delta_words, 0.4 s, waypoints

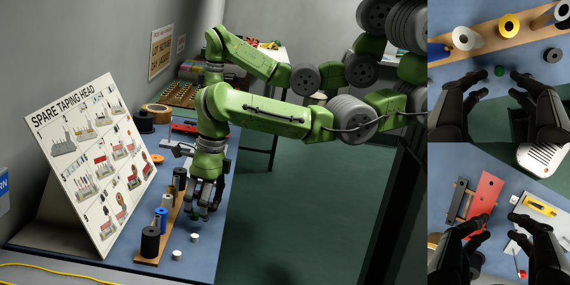R 37 428 1401, 0 100 -1, 34 -1 -94, 31, tips 18 -24 147, 18 23 146, -18 24 146, -18 -24 146. L 38 491 866, 0 100 0, 37 0 93, 38, tips 18 27 147, 18 -27 147, -18 -27 147, -18 27 147. Base. Camera 525, 5 35 93, 99 -13 0

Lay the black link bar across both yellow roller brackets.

R left 11 down 43 away 109 cw 25 close 1t500500500i500500500m500499500r500500500 L right 0 open 1t500501500i500500500m500500500r500500500
